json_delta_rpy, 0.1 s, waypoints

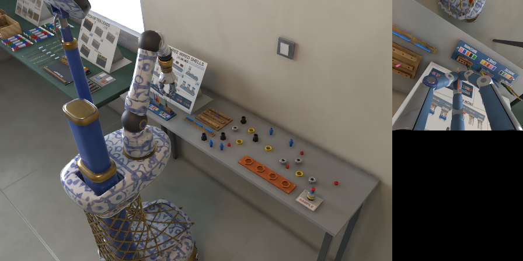R 430 197 919, 0 -2 -100, 2 100 -2, 0, tips 0 -7 146, 7 4 146, -6 3 146. Base. Camera -623 -1099 2099, 52 55 -66, 70 -72 -4

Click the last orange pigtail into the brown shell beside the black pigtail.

{"arm": {"position": {"x": -3.7, "y": 15.9, "z": -39.3}, "rotation": {"roll": 0.5, "pitch": 0.1, "yaw": 0.3}, "thumb": {"thumb_x": 0.0, "thumb_y": 6.8, "thumb_z": -3.8}, "index": {"index_x": -9.0, "index_y": -5.4, "index_z": -5.6}, "middle": {"middle_x": 9.8, "middle_y": -5.8, "middle_z": -6.3}}, "base": {"forward": -0.3, "left": -0.3, "turn_left": 0.0}}
